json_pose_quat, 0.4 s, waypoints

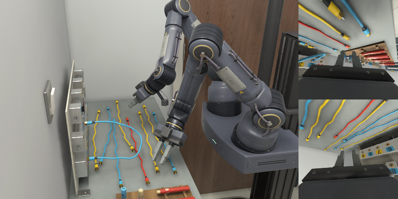R 480 -161 139, 54 -43 -73, 64 77 1, 23. L 429 161 64, 52 48 -70, -69 72 -2, 23. Base. Camera 617 1055 727, -15 -89 -42, -99 17 0
{"right": {"position": [0.480, -0.161, 0.139], "rotation": [0.350, 0.316, 0.873, -0.120], "gripper": 0.023}, "left": {"position": [0.429, 0.161, 0.064], "rotation": [0.362, -0.346, 0.855, 0.137], "gripper": 0.023}, "base": [0.000, 0.000, 0.000]}

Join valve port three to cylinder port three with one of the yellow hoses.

{"right": {"position": [0.417, -0.300, 0.073], "rotation": [0.316, 0.517, 0.766, -0.214]}, "left": {"position": [0.413, 0.138, 0.052], "rotation": [0.321, -0.501, 0.776, 0.208]}}
